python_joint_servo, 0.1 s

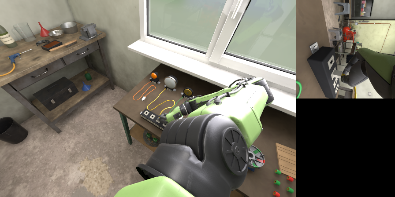R joints -54 68 81 52 -29, 274 -438 77, 82 5 -57, -3 100 3, 0, tips 14 38 124, 16 56 126, 6 45 65, -10 42 58. Torso joints 772. Base. Head -54 50. Camera 95 -63 743, 37 -52 -76, -81 -58 0
arm.servo_j([-0.938, 1.185, 1.418, 0.911, -0.499])
arm.gripper.move(0.000)
arm.move_thumb(0.014, 0.038, 0.124)
arm.move_index(0.016, 0.056, 0.126)
arm.move_middle(0.006, 0.045, 0.065)
arm.move_ring(-0.010, 0.042, 0.058)
torso.move(0.772)
base.move(0.000, 0.000, 0.000)
head.move(-0.951, 0.870)

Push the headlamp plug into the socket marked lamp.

arm.servo_j([-0.953, 1.209, 1.400, 0.973, -0.489])
arm.gripper.move(0.016)
arm.move_thumb(0.015, 0.024, 0.124)
arm.move_index(0.015, 0.069, 0.125)
arm.move_middle(0.006, 0.044, 0.070)
arm.move_ring(-0.010, 0.040, 0.065)
torso.move(0.771)
